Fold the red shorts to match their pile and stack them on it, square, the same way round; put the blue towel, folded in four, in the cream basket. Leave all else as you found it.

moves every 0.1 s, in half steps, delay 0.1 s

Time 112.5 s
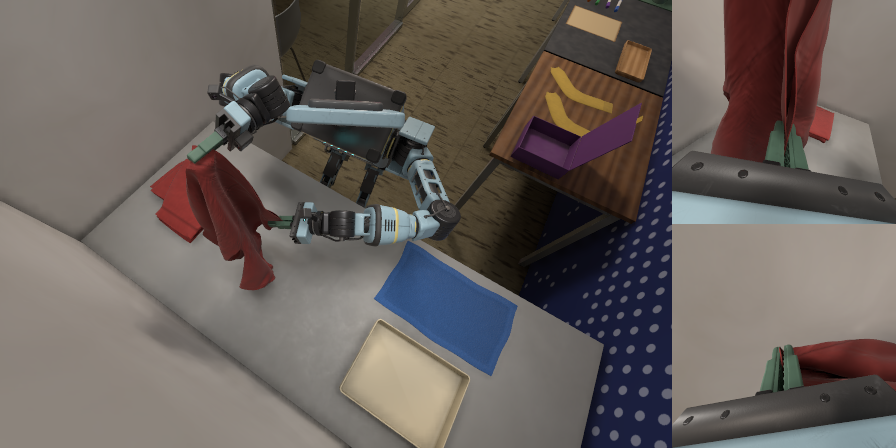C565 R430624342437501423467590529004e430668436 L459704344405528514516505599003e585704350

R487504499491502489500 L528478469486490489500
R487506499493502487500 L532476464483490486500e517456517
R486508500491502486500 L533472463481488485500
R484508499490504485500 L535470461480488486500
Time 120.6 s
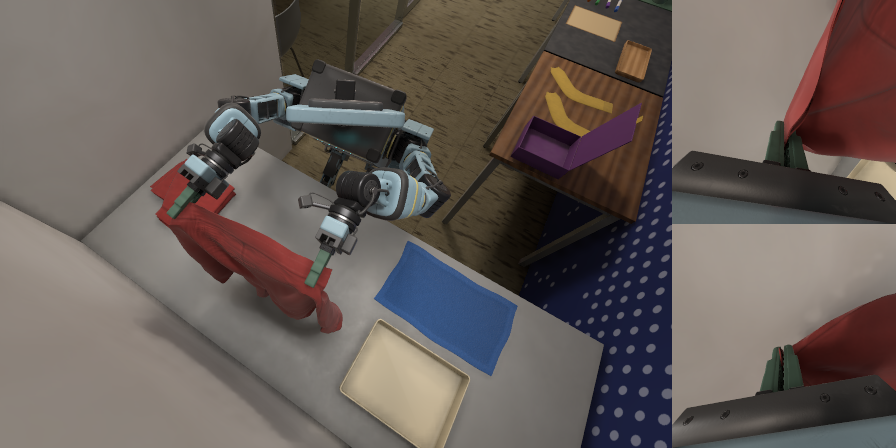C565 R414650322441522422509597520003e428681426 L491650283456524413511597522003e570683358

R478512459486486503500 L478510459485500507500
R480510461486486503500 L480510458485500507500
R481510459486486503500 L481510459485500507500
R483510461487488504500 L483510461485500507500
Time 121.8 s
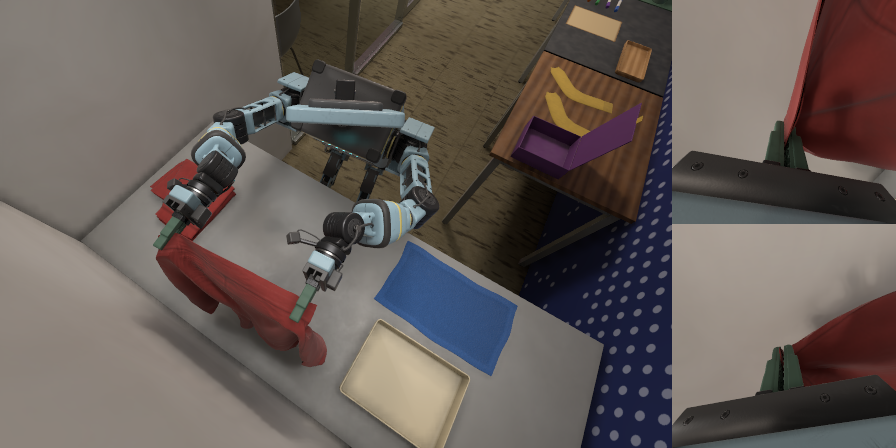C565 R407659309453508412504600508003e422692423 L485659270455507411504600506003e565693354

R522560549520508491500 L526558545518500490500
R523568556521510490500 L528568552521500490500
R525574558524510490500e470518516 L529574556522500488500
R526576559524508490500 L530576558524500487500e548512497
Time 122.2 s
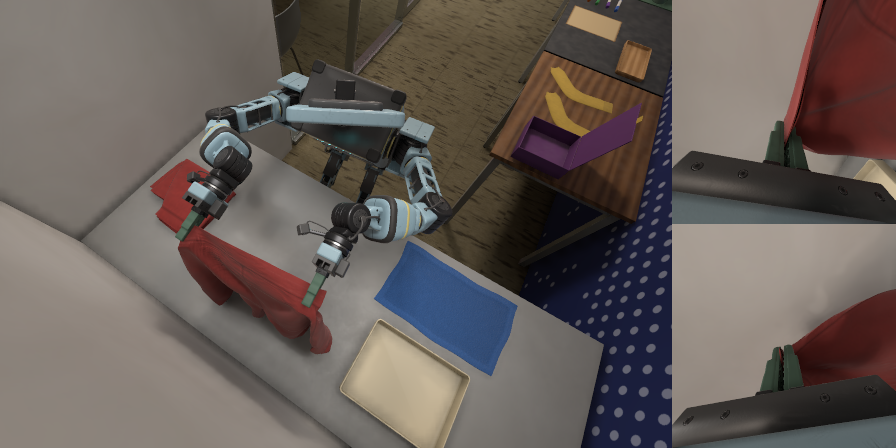C565 R412672320448523417510597520003e415694427 L490672280456522413510598519003e575697352

R528574560524506490500 L530576558524500487500e545508499
R529574562524504490500 L532574559524500487500
R529574559525504491500 L532576559524500487500
R529574559527504490500 L532576559524500487500
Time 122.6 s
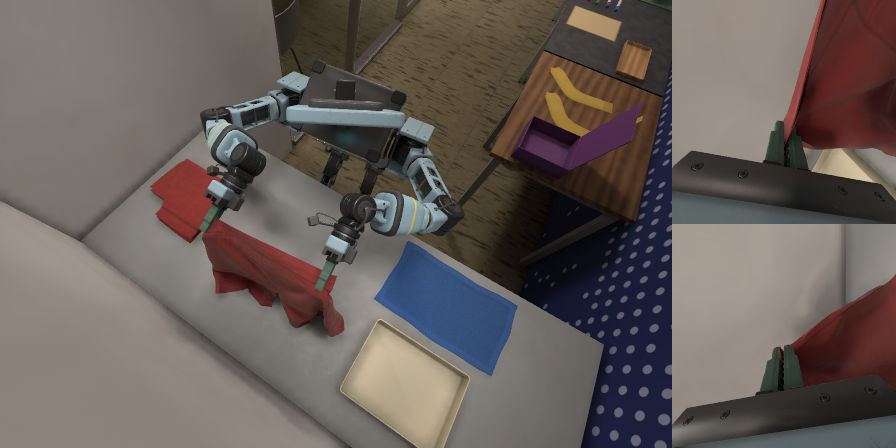C565 R418687332448540425518592536003e409698431 L496687293458539418518592535003e585700351

R530574560525504488500 L532576559522498488500
R529574562524504490500 L532576559522498488500
R529574562524504490500 L532576559524500487500e528510502
R528574560524504490500 L532574559524500487500
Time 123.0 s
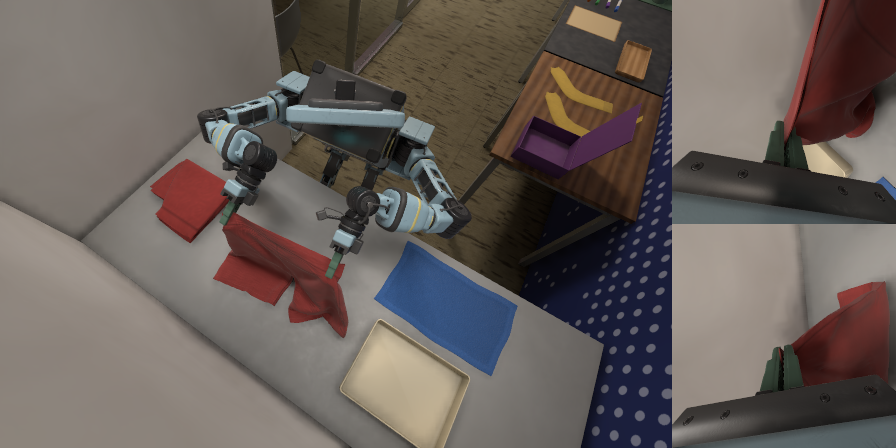C565 R424703345449556435525583551003e405701433 L503703305462555425525584549003e592704351

R529574562524504490500e492496511 L533576560524500487500
R529574562525504491500e492472523 L532578562524500487500
R529572562524504490500e493468524 L533576560525500488500
R529572562524502487500e493482518 L532574559525500488500
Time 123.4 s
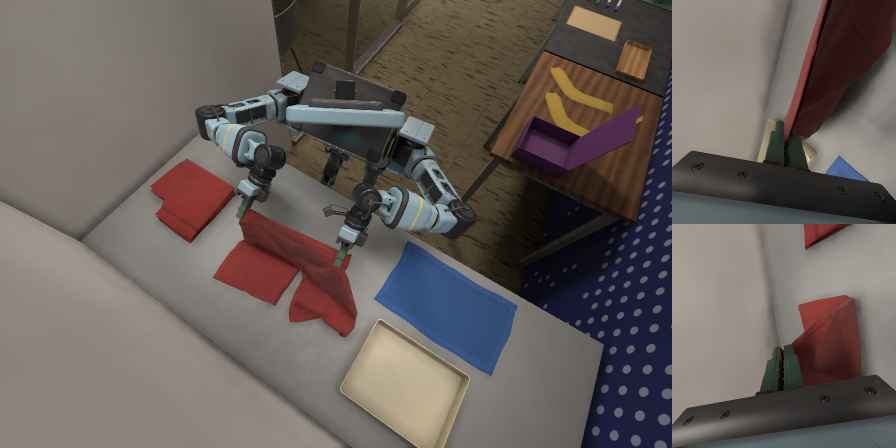C565 R431719358451569447532571563003e402701436 L509719318468569436532572562003e598707352

R530574560525502486500e492492514 L532576559525500486500
R530574560527500484500e489504511 L532576559525500486500
R530576560525498483500e489520506 L532578559527500487500
R532576559524498481500e486528506 L532580559528500486500
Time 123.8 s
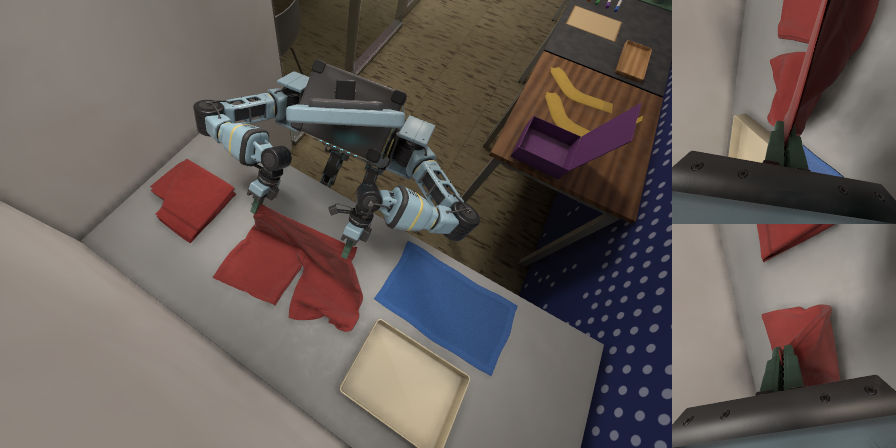C565 R437735371458582460538555574003e401699439 L516735331474582449538557573003e602711352

R530576558524498481500 L532580559527500484500
R532576559525498483500 L532578559527500484500
R532574559525498483500 L533576560528500486500e514522503
R533572560524498481500 L533574560527500487500e516522504
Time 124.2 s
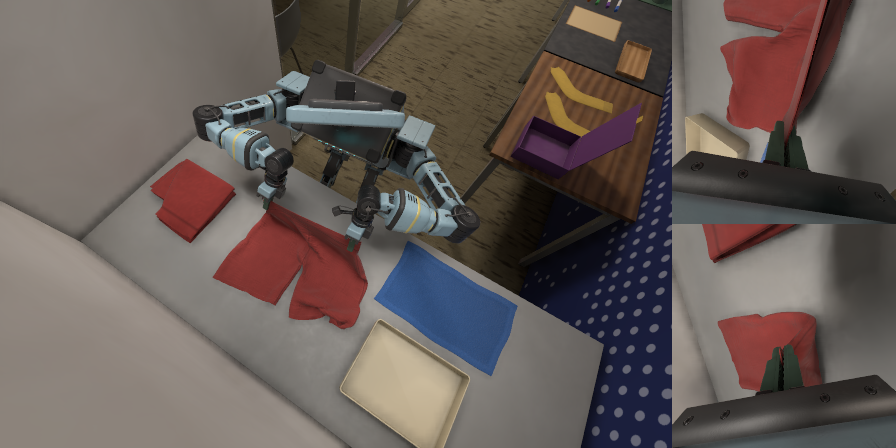C565 R444751383469592475543537583003e398706440 L522751343483592466542538582003e605717352

R532570562524498481500 L532572562527500487500e511524503
R532568562524498481500 L533572563528500486500e509526503
R535564562524498481500 L535566565528500486500e507522504
R533558560522500480500 L535560562527500484500
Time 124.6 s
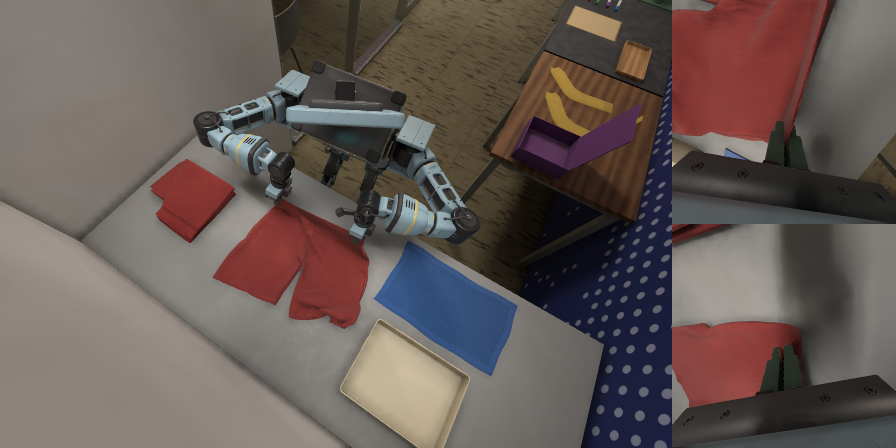C565 R451766396482598491545517588003e395714441 L529766357492598484545518588003e608722353

R533554558522500480500 L532556559525500486500
R526542548520500483500 L527546549522500488500
R522532538514500486500 L522534538518500490500
R514520525510500490500 L516522527513500493500
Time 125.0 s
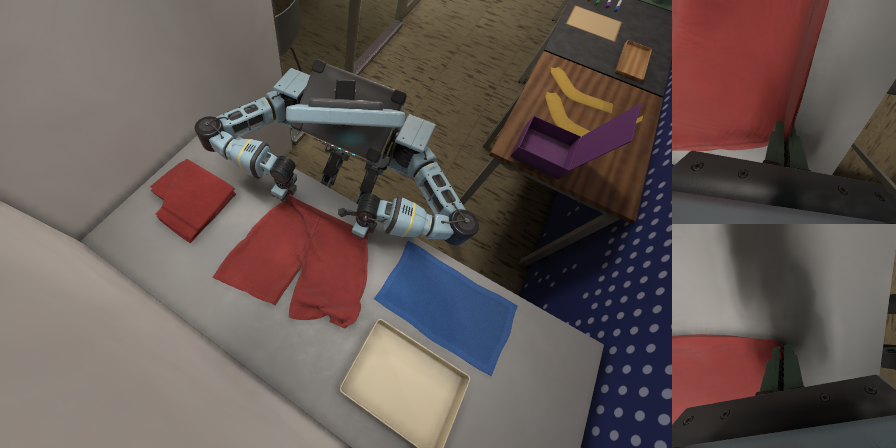C565 R457776408494600506546498589003e394722442 L534776368500600501546499589003e609726354

R510514515507500493500 L510514518507500496500
L506506508504500499500
R501502501
hold
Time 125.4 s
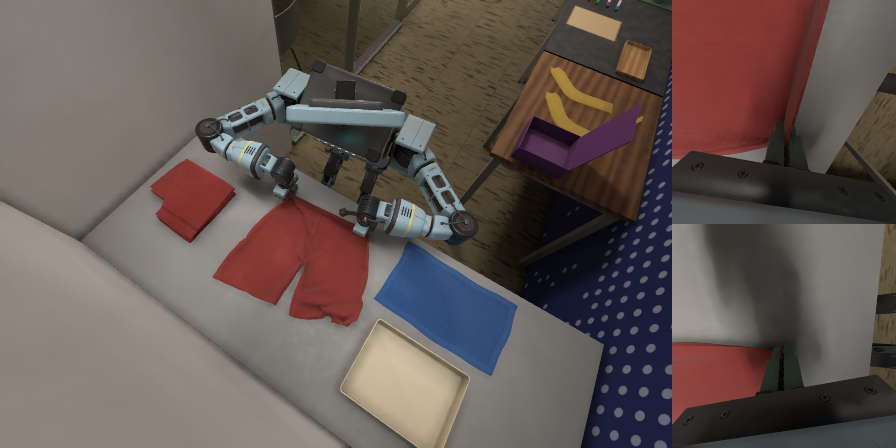C565 R458779411497599510546493589003e393725443 L536779371502600505546494589003e610728354

hold
R500500497500498497530 L503500500501500499530
hold
R500500497500500500500
R501500499
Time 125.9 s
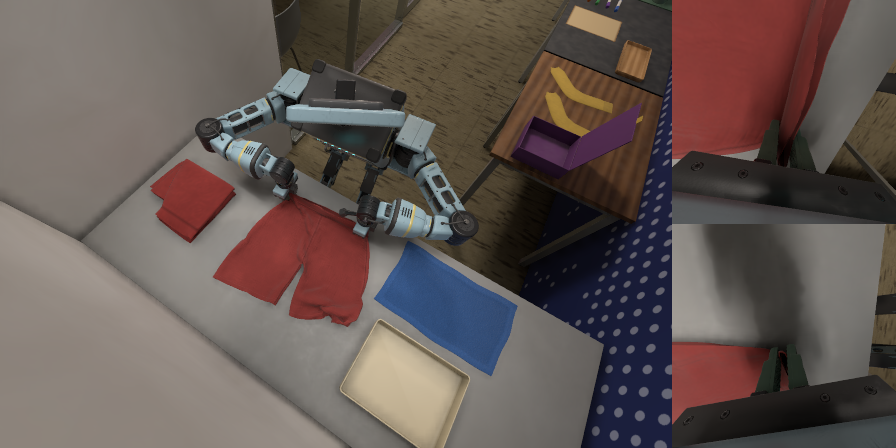C565 R458779411498599510545492589018e393725443 L536779371503600506546494589022e610728354

hold
hold
hold
hold
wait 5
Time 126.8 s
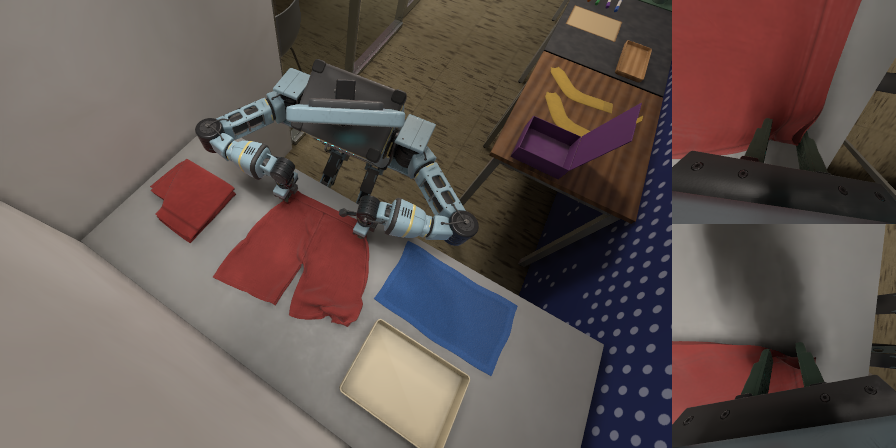C565 R458779411498599510545492589033e393725443 L536779371503600506546493589033e610728354

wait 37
R500500500500500500533 L500500500500500500533
hold
hold
hold
hold
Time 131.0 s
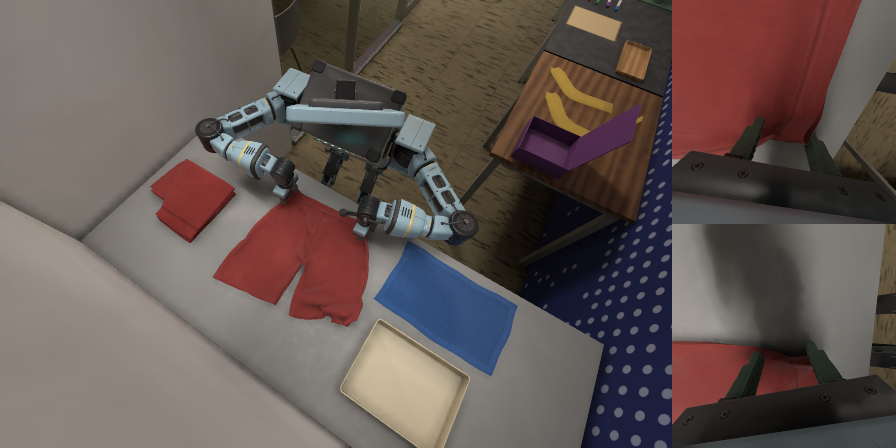C565 R458779411498599510545492589066e393725443 L536779371503600506546493589062e610728354

hold
R500500500500500500527 L500500500500500500527
hold
hold
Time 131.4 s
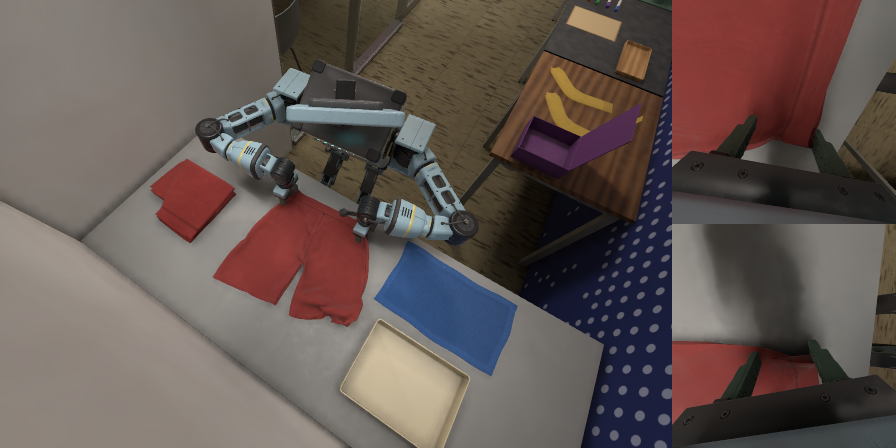C565 R458779411498599510545492589069e393725443 L536779371503600506546493589080e610728354

hold
hold
R500494500 L500494500
R500486500 L500486500
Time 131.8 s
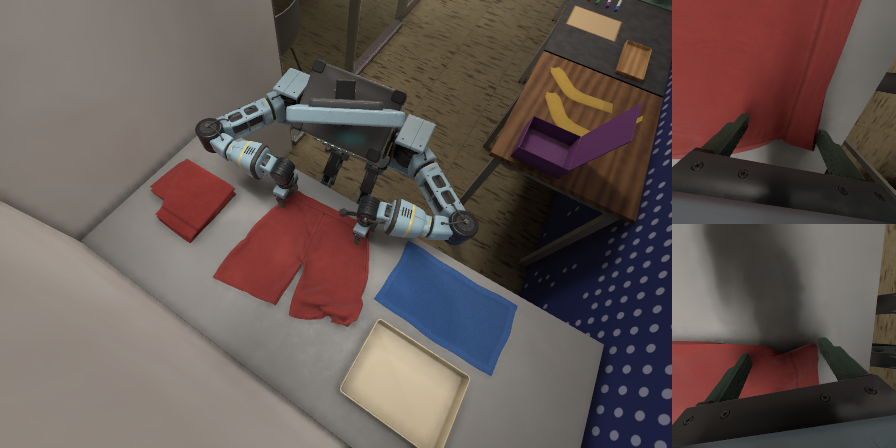C565 R458779411498599510545492589093e393725443 L536779371503600506546493589093e610728354

R500478500 L500478500
R500470500 L499472501
R499462499 L499464501
R499458499 L500458500
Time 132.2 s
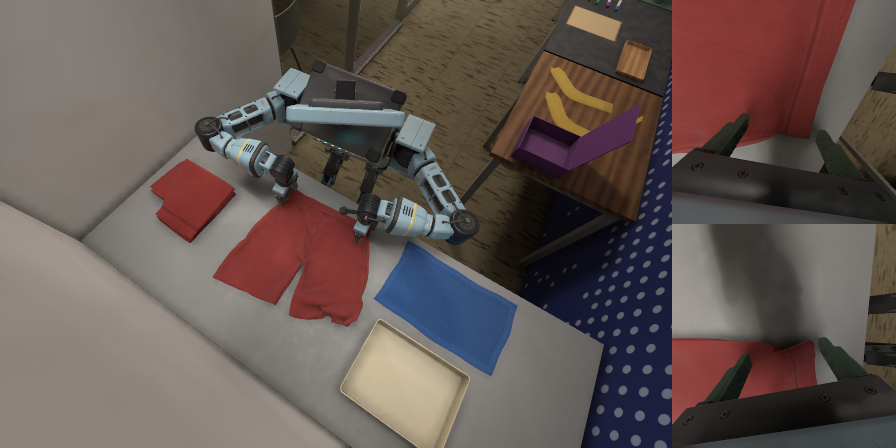C565 R459774411498600510545492589093e393723443 L536774371503600506546494589093e609726354

R500458500500496500500 L501456499500496500500
R500460500499490499500 L501456499500490500500
R499464499497482497500e499476504 L501456493500482500500e503472503
R497466497497476497500 L500456486497476500500
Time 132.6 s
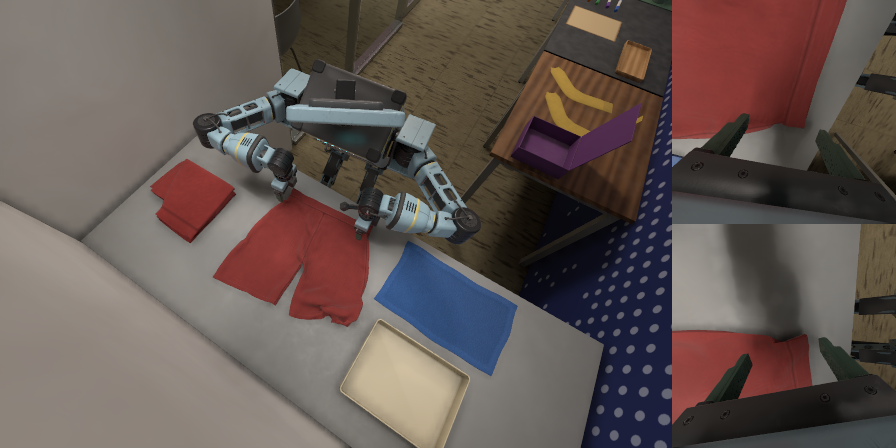C565 R458765411498600509542493590093e393718443 L536765371503600506543494590093e609722354

R496470496497472497500 L501456479497472500500
R494472494496470499500 L501456470497470500500
R494474494496470499500 L502462463497470500500
R493476496496470496500 L502464460497470500500
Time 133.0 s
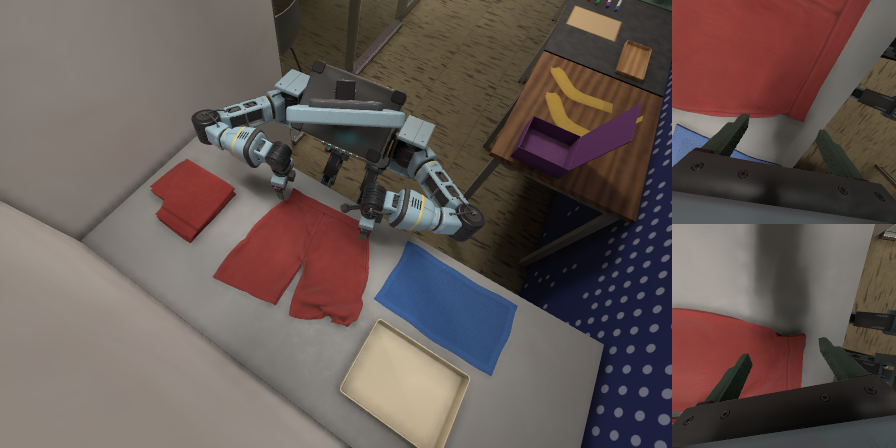C565 R458758410498600506523494597093e393715444 L536756367502600504524495597093e610717354

R494478494496470496500 L501468456499468501500
R494480494496470499500 L499472455496470501500
R497482494496470499500 L499478455496470501500
R496482496494470497500 L497480458497470500500
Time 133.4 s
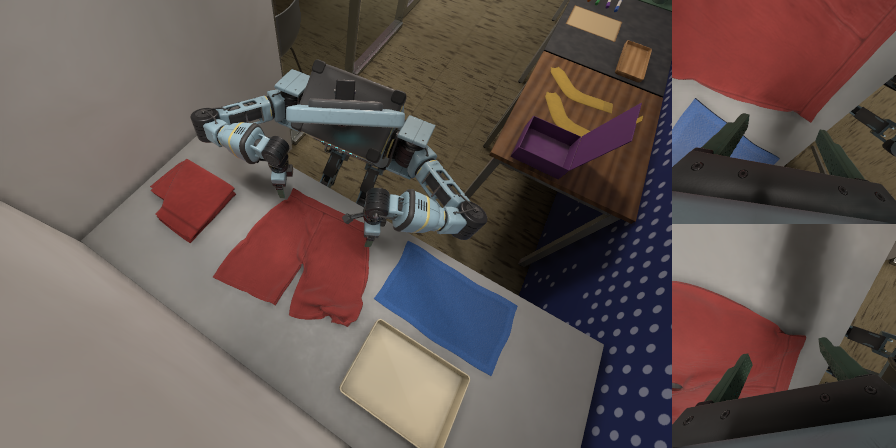C565 R456753409499600503501497600093e392714446 L537749357500600503501497600093e610715355

R496482496497470497500 L494482460497470500500
R499482496499470499500e503486500 L492484462499470501500
R500482494500470500500e501476504 L492488462497470503500
R500482497500470500500e502470507 L492488462497470503500
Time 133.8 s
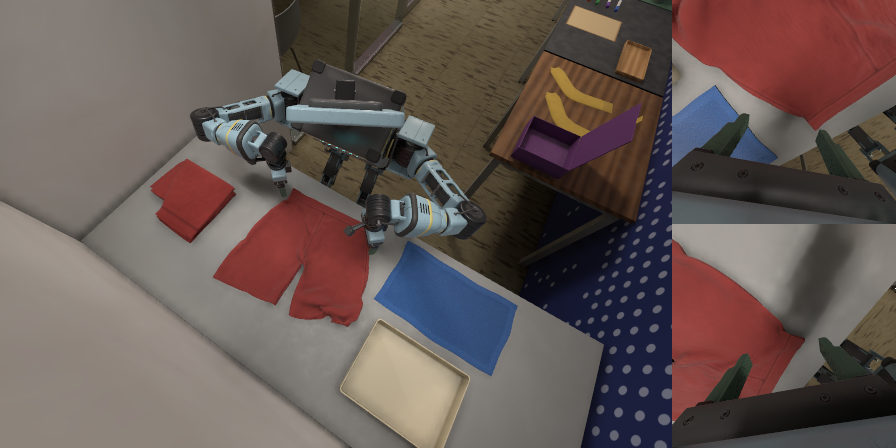C565 R456750408501600500478500598093e392713446 L536745349500600501479499598093e609713354

R500484497500470500500e501484501 L491488461497470503500
R499484496500470500500e504494496 L490488459497468503500
R499484496500468500500e506496494 L488488458497468503500
R500484497500468500500e503494497 L488490458499470501500e484492496
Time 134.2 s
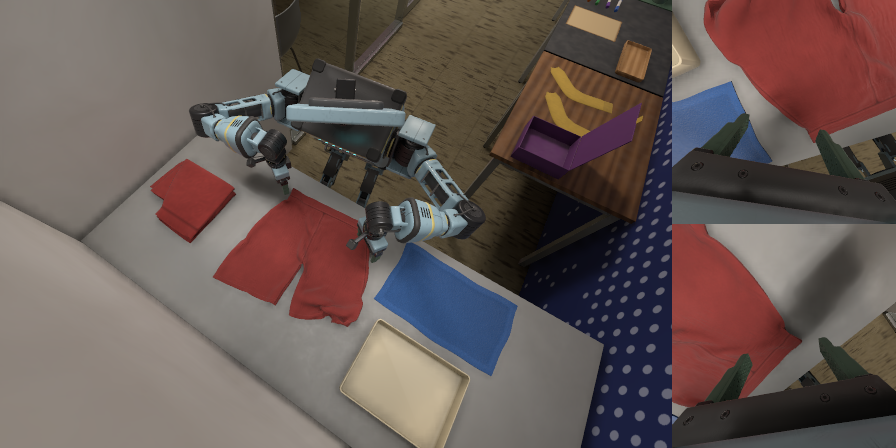C565 R456746407500600500457500590093e392709447 L534742340498600499457500590093e607712354

R501484496500470500500e503484500 L488490458499470501500e486486497
R501486496500470500500e503478503 L487490456497470503500
R501488496500470500500e506482500 L485492455497470503500
R501488496500470500500e503494497 L485492455499470504500
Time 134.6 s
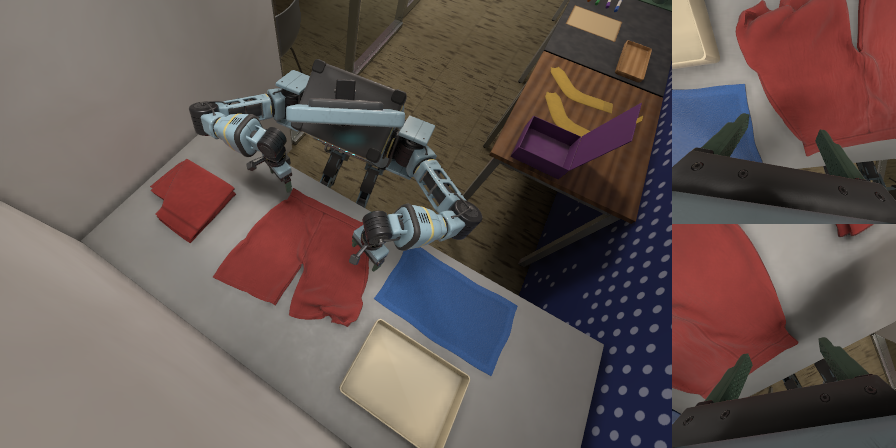C565 R456743406500600501437500578093e393706446 L531740331497600497437500578093e603710353

R501488496500472500500e503494497 L485494455499470504500
R503490497500472500500e503488500 L485494458497472503500
R503492497500476500500e503478506 L485498463499476501500
R503492497500478500500e503484503 L485498466499478501500
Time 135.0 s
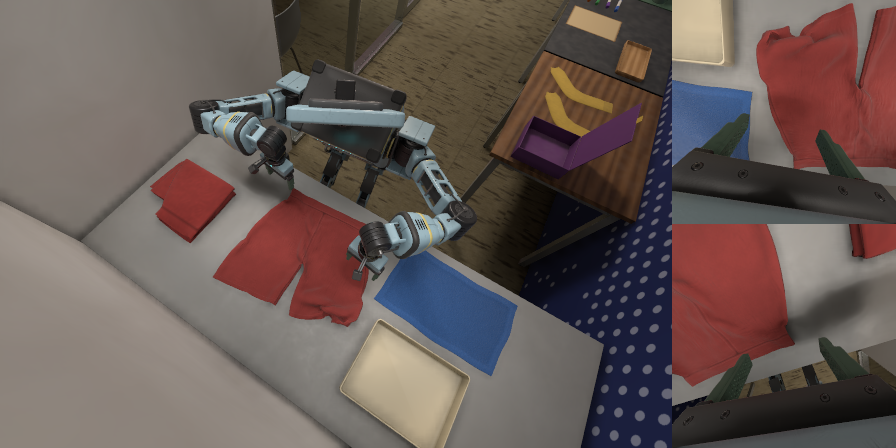C565 R456740406500600501422500562093e394704446 L528739321495600495422499562093e598709351

R503494497500482500500 L487498470499482501500
R501496499500484500500 L490498473499484501500
R501498499500488500500 L493500479499488501500
R501498499500490500500 L493500485499490501500
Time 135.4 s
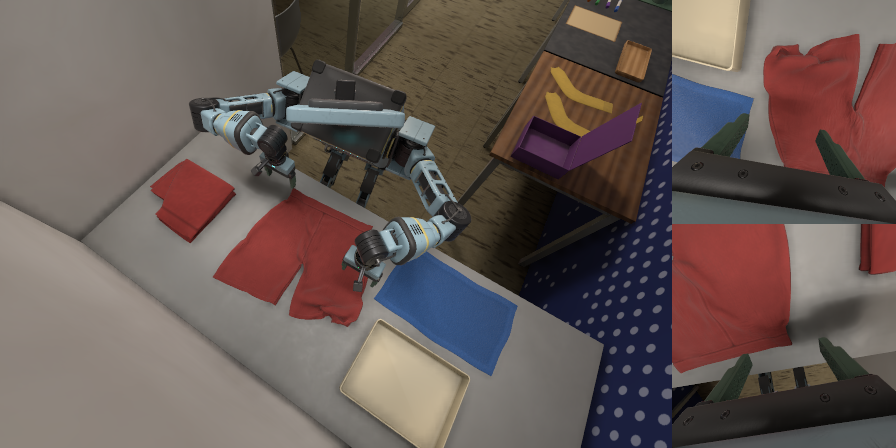C565 R457739405500600501414500550093e395702446 L526738314495600494414499550093e593708350

R501498499500492500500 L494500489499492501500
R501500499500494500500 L497500492
R500500500 L499500496500498500500
hold
